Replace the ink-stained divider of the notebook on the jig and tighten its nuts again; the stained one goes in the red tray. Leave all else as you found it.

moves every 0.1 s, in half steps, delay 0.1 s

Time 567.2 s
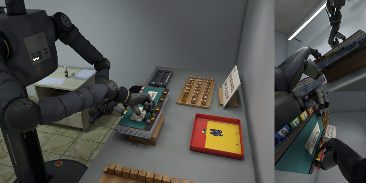C527 R513631464563571468546500589021t515522625i515572625m507543574r490540565l479539559e419586400 L495640500593519470482598506035t515477624i523428625m506428624r489457556l478458551e448619587

hold
hold
hold
Rt502499499
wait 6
Rt502500501
hold
Rt502501501
hold
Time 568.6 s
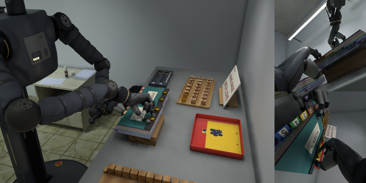C527 R513631465563571468546500589021t515522625i515572625m507543574r490540565l479539559e419586400 L495640500593519470482598506035t515477624i523428625m506428624r489457556l478458551e448619587

hold
hold
Lm499522492
hold
hold
hold
Lm500522491
Rt502500499
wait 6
Rt502500501
hold
hold
hold
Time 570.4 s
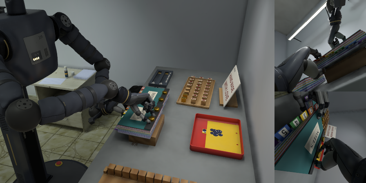C527 R513631464563571468546500589021t515522625i515572625m507543574r490540565l479539559e419586400 L495640500593519470482598506035t515477624i523428625m507428624r489457556l478458551e448619587

hold
hold
Rt502501500
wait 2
R503488503500494500500t502500500
R505474510500486500500r500500501
R511474531500476500500t500499500l500500501 Lt507450473
R517486553502466501500t499499500
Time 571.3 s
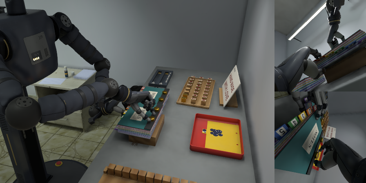C527 R513628466564571471542500591021t517522625i515572625m507543574r490540566l479539559e420583400 L495640500593519470482598506034t515477624i523428625m507428624r489457556l478458551e448619587

R523496568502458501500
R523502566500456500500t499500500
R518510550500466500500
R511518526500478500500
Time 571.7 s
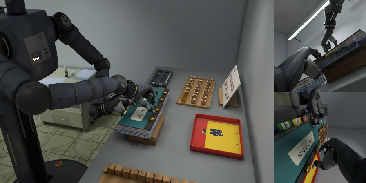C527 R518627479569571490514500599021t516521625i515572625m507543574r490540566l479539560e429573405 L495640500593519470482598506034t515477624i523428625m507428624r489457556l478458551e448619587

R503522509502488501500
R499516502
R497510501500498500500
R499502502
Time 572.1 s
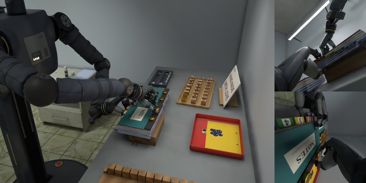C527 R519631483570571498504500600021t515521625i515572625m507543574r490540566l479539560e432571409 L495640499593519470482598506034t515477624i523428625m507428624r489457556l478458551e448619587

hold
Rt500505500i500498501
R499500497t500512500i500490501
R499500496i500489500
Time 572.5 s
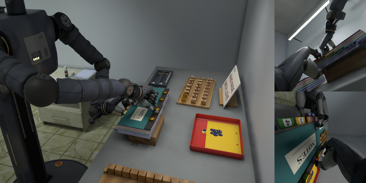C527 R519631483570571498503500600021t515522625i515572625m507543574r490540566l479539560e432571409 L495640500593519470482598506034t515477624i523428625m507428624r489457556l478458551e448619587

Rt501514496i501486496r500500499l500500499
Rt503530488i505470487m500500497r500500497l501500497
Rt506542477i509459476
R501500498t506545474i509456473m500500497r500500497
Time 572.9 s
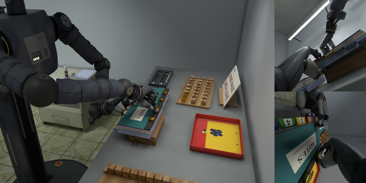C527 R519631483570571498503500600008t515531624i515565625m507543573r490540565l479539559e432571408 L495640500593519470482598506035t515477624i523428625m507428624r489457556l478458551e448619587

Rt507547471i509453469m500500497r500500497l501500497
Ri510453468m500500497
Rm500500497r500500497
R499500502500502500500t508543473i511450468m500500497r500500497l500500498
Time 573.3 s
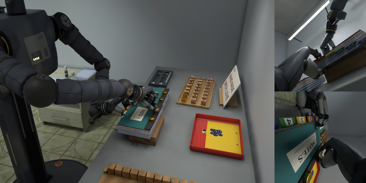C527 R519631482570571498503500600005t515535623i515567625m507544568r491540561l480539555e431571408 L495640500593519470482598506035t515477624i523428625m507428624r489457556l478458551e448619587

R497500503500512500500m500500497l500500498
R497498503500522500500i511449468m500500497r499500497l500500498e490534499
R499498504500528500500
R499498502500534500500t508543473m500501498r499501498l500501499
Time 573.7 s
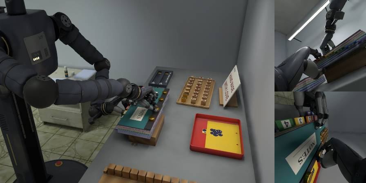C527 R519631483569571491513500599005t514535623i515568624m507544565r490540558l479539553e430577409 L495640500593519470482598506035t515477624i523428625m507428624r489457556l478458551e448619587

R499498502500540500500
R501498503501542498500
R501498503499538497500m500501499r500502499l500501499
R504498499499524497500 Lt507450473
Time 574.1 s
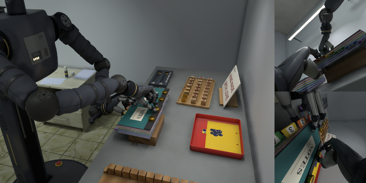C527 R519631483565572475536499593005t513535623i516567624m507545563r490540557l479540552e429586412 L495640500593519470482598506034t515477624i523428625m507428624r489457556l478458551e448619587

R505498497
hold
hold
hold
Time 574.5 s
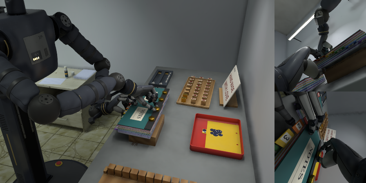C527 R518631483563571469545499589005t513536623i516567624m507545563r490542556l478541551e428590414 L495640500593519470482598506034t515477624i523428625m507428624r489457556l478458551e448619587

R505498497t509540476i509453474r500501499l500501500
Rt507529486i506465485
R507498498t502511497i501487497r500501500l501500500
R506498500500504500500t500499500i500501500r500499500l500499500
Rt500500499i501504500
R504500499500500500500t500499499i500505500r500499500
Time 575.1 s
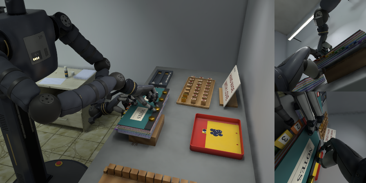C527 R519631483562571468546499589010t514532623i516569624m507545563r490542556l478541551e429590415 L495640500593519470482598506034t515477624i523428625m507428624r489457556l478458551e448619587

R504500501t500498499i500504500
Rt500490500i499506501m500499505r500498503l501499504
Rt501489501i499504501m500498507r500499506l501499503
Ri499500501m500498507r500499505l501499506
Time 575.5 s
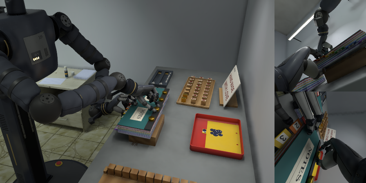C527 R519631484563571468546499589018t514527623i516574625m507545565r490540558l478540553e429590415 L495640500593519470482598506035t515478624i523428625m507428624r489457556l478458551e448619587

Rt501497501i500497500m499500506
Ri500497500m499500505r500501504l500500503
Rl500500502
Rm500500502l500500502
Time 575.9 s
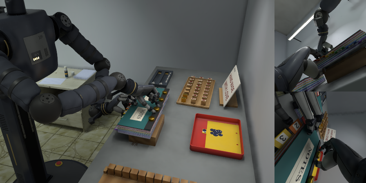C527 R519631484563571468546499589022t515521624i515573625m506543573r490540563l478540557e429590415 L495640500593519470482598506035t515478624i523428625m507428624r489457556l478458551e448619587

Rr500500502
hold
Rr500499501l501499501
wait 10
R503500499500498500500
R503500499500492500500
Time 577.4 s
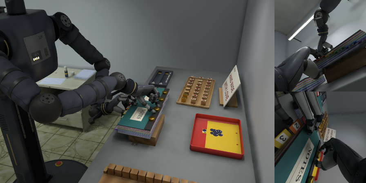C527 R519631484563571469545499589022t515521624i515572625m506543574r490540566l479539560e429589415 L495640500593519470482598506035t515478624i523428625m507428624r489457556l478458551e448619587

R501500498498480499500
R499500496498468499500
R498500493499460502500
R497500495501458503500
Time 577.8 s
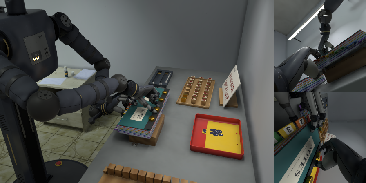C527 R519631484568571482525501597022t515521624i515572625m506543574r490540566l479539560e429582411 L495640500593519470482598506035t515478624i523428625m507428624r489457556l478458551e448619587

R499500496502462501500e517420486
R499500496502470501500
R502498494500482500500
Ri500501500
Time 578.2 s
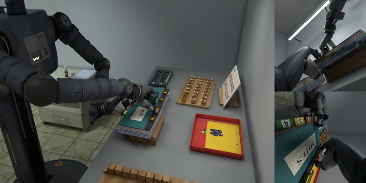C527 R520631483571571497504500600022t515521624i515572625m506543574r490540566l479539560e432569409 L495640500593519470482598506035t515478624i523428625m507428624r489457556l478458551e448619587

Rt500509500i500492500
R498500499t500512500i500489500
R499500497i500489500
Rt501506499i501494499l500500499
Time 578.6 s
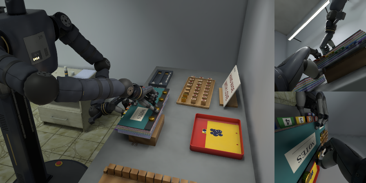C527 R519631483570571498503500600010t515529624i515566626m506543574r490540566l479539560e432569409 L495640500593519470482598506035t515477624i523428625m507428624r489457556l478458551e448619587

Rt503522492i504477491m500500498r500500498l500500498
Rt505539479i508460477m500500497r500500497l500500497
Rt507545472i510454470l501500497
Rt507548470i510453468m500500497r500500497
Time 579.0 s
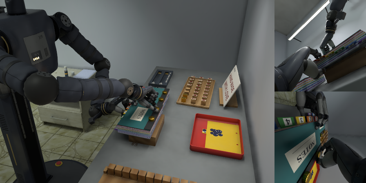C527 R520631483570571498503500600007t515532624i516565625m506543571r490540563l479539557e432569409 L495640500593519470482598506035t515478624i523428625m507428624r489457556l478458551e448619587

Ri510452468m500500497r500500497l501501497
Rt507545472i511450468m500500497
R497500501500508500500t507543473i511449467m500500497r500500497l500500498
R497500503500518500500i511448467m500500497r500500497l500500498e494520498
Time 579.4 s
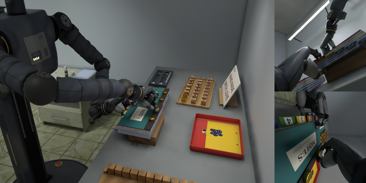C527 R519631482570571496505500600005t514536623i515568624m506544568r491540560l479539554e432569408 L495640500593519470482598506035t515478624i523428625m507428624r489457556l478458551e448619587

R499500504500524500500
R499500504500530500500t508542473m500500497r499501498l500501498 Lt507449473
R499498502500536500500
R501498504500540500500
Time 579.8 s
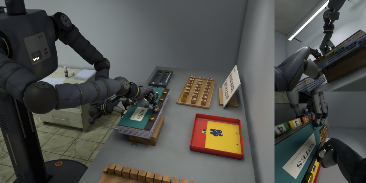C527 R519631483568571485522500598005t512536622i515568624m506544565r490540558l479540552e430577409 L495640500594519470482598506035t515478624i523428625m507428624r489457556l478458551e448619587

R501498504501542498500t511542473m500501498r500501499l500501499
R496496505501532498500
hold
Rt511541474m500501500r500501499l500501499
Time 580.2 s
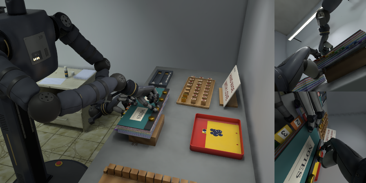C527 R519631482563571469545499589004t512537622i515568624m506544563r490541557l478541551e429588414 L495640500594519470482598506035t516478624i523428625m507428624r489457556l478458551e448619587

R495496503498502499500 Li498524493m498522492
hold
hold
R497496503
Rt508530485i507461483r500501500 Li498524492
